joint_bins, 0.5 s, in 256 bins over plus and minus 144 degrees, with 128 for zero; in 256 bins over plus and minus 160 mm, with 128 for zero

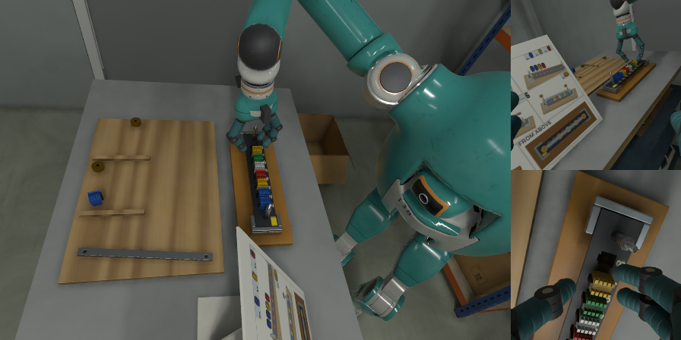R joints 73 118 -41 128 -63 83 51, 341 -367 925, -9 5 -99, -96 25 10, 35, tips 0 -26 145, 12 25 147, -12 26 146. L joints 47 50 23 124 -63 77 -132, 419 159 1069, 15 -97 -20, -96 -9 -28, 126, tips 0 75 145, 12 -74 147, -12 -74 147. Torso joints 378. Base. Camera 731 -62 1439, -51 -37 -78, -72 68 15

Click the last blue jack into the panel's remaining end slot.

128 119 131 116 123 137 126 72 128 128 128 128 128 128 128 128 128 128 128 128 128 128 128 128 255 128 128 128 128 128 128 128 128 128 128 128 128 128
